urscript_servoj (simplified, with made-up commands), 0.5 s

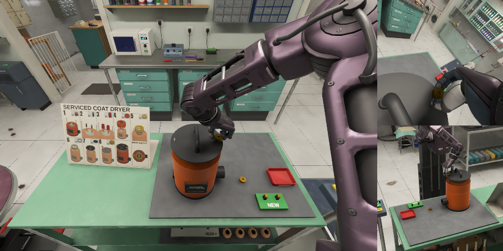R joints 131 13 -141 105 103 -78 145, 484 -136 283, 0 0 -100, 26 -97 0, 22, tips 12 22 104, 20 56 105, 5 57 105, -8 34 55, -18 33 50. Torso joints 745. Base. Camera 136 -6 653, 75 -6 -66, -8 -100 0
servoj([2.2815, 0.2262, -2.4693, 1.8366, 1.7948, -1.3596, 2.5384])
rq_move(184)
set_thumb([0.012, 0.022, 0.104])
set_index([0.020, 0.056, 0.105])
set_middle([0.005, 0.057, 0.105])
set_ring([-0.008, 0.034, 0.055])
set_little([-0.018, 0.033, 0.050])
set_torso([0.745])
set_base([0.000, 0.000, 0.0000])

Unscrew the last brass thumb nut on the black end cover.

servoj([2.2740, 0.6480, -2.3535, 2.1770, 1.1541, -1.0759, 1.8092])
rq_move(245)
set_thumb([0.014, 0.047, 0.095])
set_index([0.019, 0.042, 0.101])
set_middle([0.004, 0.043, 0.100])
set_ring([-0.009, 0.034, 0.050])
set_little([-0.017, 0.033, 0.046])
set_base([0.000, 0.000, -0.0001])
